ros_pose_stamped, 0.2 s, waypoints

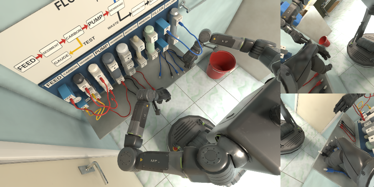R 430 -215 24, 0 0 -100, -6 100 0, 8, tips 15 34 124, 23 58 125, 6 57 126, -10 40 60, -21 40 53. L 355 107 60, 0 0 -100, 24 97 1, 21, tips 15 -29 124, 24 -65 125, 6 -65 125, -10 -40 66, -21 -39 59. Base. Camera 151 338 972, 35 -16 -92, -64 -76 -11
right_pose: {position: {x: 0.4299, y: -0.2154, z: 0.0244}, orientation: {x: -0.030, y: 1.000, z: -0.001, w: 0.001}}
right_gripper: {position: 0.0081}
right_thumb: {thumb_x: 0.0154, thumb_y: 0.0343, thumb_z: 0.1239}
right_index: {index_x: 0.0231, index_y: 0.0578, index_z: 0.1255}
right_middle: {middle_x: 0.0063, middle_y: 0.0569, middle_z: 0.1258}
right_ring: {ring_x: -0.0096, ring_y: 0.0401, ring_z: 0.0596}
right_little: {little_x: -0.0211, little_y: 0.0397, little_z: 0.0534}
left_pose: {position: {x: 0.3548, y: 0.1067, z: 0.0604}, orientation: {x: 0.121, y: 0.993, z: 0.003, w: 0.001}}
left_gripper: {position: 0.0212}
left_thumb: {thumb_x: 0.0152, thumb_y: -0.0288, thumb_z: 0.1240}
left_index: {index_x: 0.0236, index_y: -0.0651, index_z: 0.1253}
left_middle: {middle_x: 0.0060, middle_y: -0.0650, middle_z: 0.1249}
left_ring: {ring_x: -0.0103, ring_y: -0.0399, ring_z: 0.0659}
left_little: {little_x: -0.0212, little_y: -0.0390, little_z: 0.0595}
base: {forward: 0.0000, left: 0.0000, turn_left: 0.000}

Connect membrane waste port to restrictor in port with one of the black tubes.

right_pose: {position: {x: 0.3915, y: -0.2194, z: 0.0175}, orientation: {x: -0.021, y: 1.000, z: -0.001, w: 0.001}}
right_gripper: {position: 0.0000}
right_thumb: {thumb_x: 0.0161, thumb_y: 0.0442, thumb_z: 0.1206}
right_index: {index_x: 0.0226, index_y: 0.0538, index_z: 0.1234}
right_middle: {middle_x: 0.0056, middle_y: 0.0516, middle_z: 0.1225}
right_ring: {ring_x: -0.0097, ring_y: 0.0411, ring_z: 0.0575}
right_little: {little_x: -0.0211, little_y: 0.0406, little_z: 0.0520}
left_pose: {position: {x: 0.3849, y: 0.1013, z: 0.0566}, orientation: {x: 0.151, y: 0.989, z: 0.003, w: 0.001}}
left_gripper: {position: 0.0213}
left_thumb: {thumb_x: 0.0153, thumb_y: -0.0288, thumb_z: 0.1238}
left_index: {index_x: 0.0235, index_y: -0.0653, index_z: 0.1253}
left_middle: {middle_x: 0.0060, middle_y: -0.0650, middle_z: 0.1251}
left_ring: {ring_x: -0.0107, ring_y: -0.0400, ring_z: 0.0661}
left_little: {little_x: -0.0209, little_y: -0.0389, little_z: 0.0594}
